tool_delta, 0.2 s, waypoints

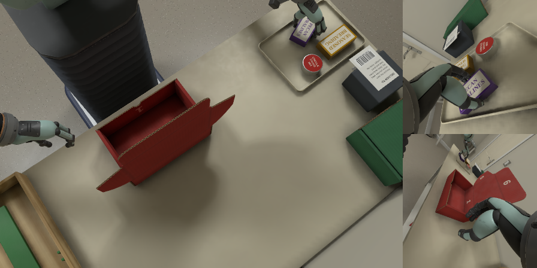R -317 795 218, 8 99 -12, 99 -6 15, 30, tips 12 18 104, 17 61 105, 3 61 105. L 311 943 604, 0 100 0, -85 0 53, 47, tips 13 -10 104, 18 -70 105, 4 -70 105. Base. Camera 966, 1 96 29, 100 -1 0

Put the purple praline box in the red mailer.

R500500500500500500499t500500500i500501500m500500500 L500500482500500500485t501490499i500507500m500504499 B500500500
